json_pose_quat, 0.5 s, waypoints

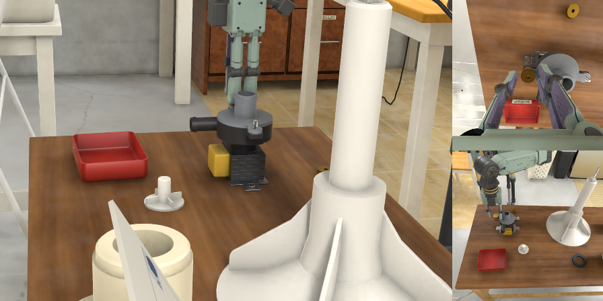R 687 -57 783, 0 0 -100, 13 99 0, 38. Camera 1212 951 1106, -42 -83 -35, -90 44 4
{"arm": {"position": [0.687, -0.057, 0.783], "rotation": [0.000, -0.067, -0.998, -0.001], "gripper": 0.038}}

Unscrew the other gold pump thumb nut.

{"arm": {"position": [0.687, -0.056, 0.777], "rotation": [-0.003, -0.066, -0.998, 0.000], "gripper": 0.015}}
